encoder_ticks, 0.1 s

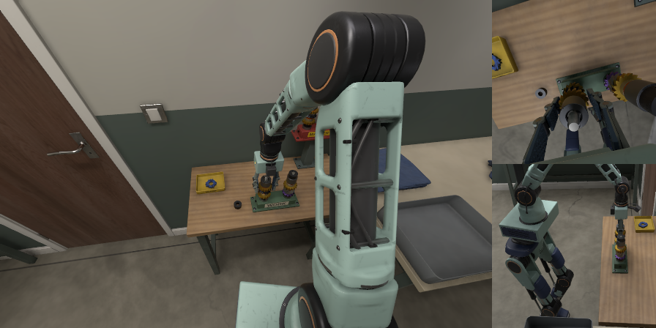R joints -8 31 6 113 -5 35 4, 466 102 132, 0 0 -100, 23 -97 0, 62. Torso joints 413. Base. Camera 0 142 750, 69 6 -72, 9 -100 0
1953,2406,2115,3337,1988,2450,2095,62,413,0,0,2048

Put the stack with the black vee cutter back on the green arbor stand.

1953,2406,2115,3337,1988,2451,2095,72,413,0,0,2048
